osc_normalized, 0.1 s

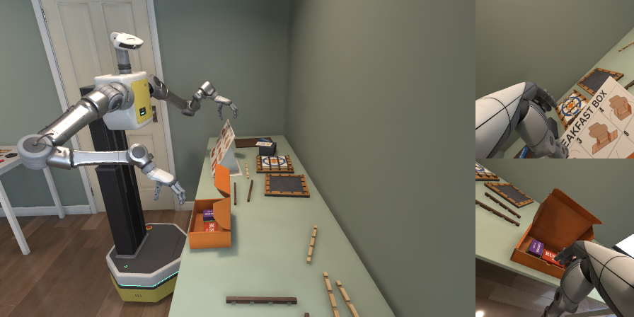R 374 -463 934, 0 0 -100, 99 -14 0, 104, tips 9 -10 133, 25 113 134, 7 113 136, -12 114 131. L 562 258 1110, 18 -2 -98, -98 13 -18, 76, tips 11 -5 134, 25 -97 135, 6 -97 135, -11 -98 131. Base. Camera 743 -1416 1524, -7 92 -39, 100 6 -2

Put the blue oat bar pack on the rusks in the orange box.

[0.002, 0.003, 0.001, 0.000, 0.000, 0.000, -1.00, 0.000, 0.000, 0.000, 0.000, 0.000, 0.000, 0.000, 0.000, 0.000, 0.000, 0.000, 0.000, 0.002, 0.003, -0.002, 0.000, 0.000, 0.000, -0.47, 0.000, 0.000, 0.000, 0.000, 0.000, 0.000, 0.000, 0.000, 0.000, 0.000, 0.000, 0.000, 0.042, 0.164, -0.009]
